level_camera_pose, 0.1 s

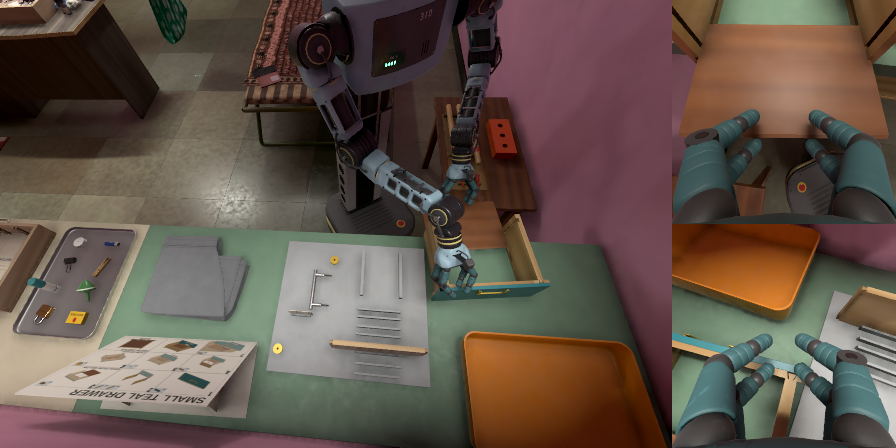R 272 811 230, 20 74 -65, -96 0 -29, 22, tips 18 -19 131, 19 19 131, -19 19 131, -19 -19 131. L 374 918 572, 3 77 -64, -100 0 -4, 50, tips 19 33 131, 19 -33 131, -19 -33 131, -19 33 131. Base. Camera 947, -5 88 47, 100 6 0
R568703307520574435404500471022t500500500i500500500m500500500r500500500 L594729393503577436400500496050t500500500i500500500m500500500r500500500 B500500500

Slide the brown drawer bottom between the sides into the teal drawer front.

R568704307519574436404500471023r500500501 L594729384503577436400500496051r500501501
